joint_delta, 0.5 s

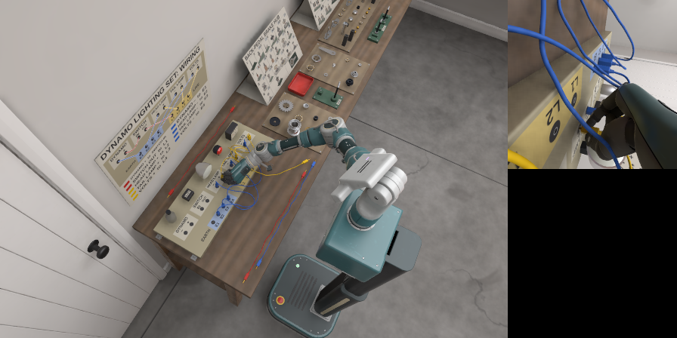R joints 44 46 -80 72 -16 25 2, 600 -132 19, 80 24 -55, -26 97 5, 0, tips 10 38 123, 16 58 125, 6 45 63, -10 42 56, -22 42 51. Torso joints 876. Base. Camera 161 444 1482, 21 -41 -89, -87 -49 2

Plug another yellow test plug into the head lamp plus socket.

R530519474543489469534510t507491502i499505500m500498509r500498508l501497508 B500500500
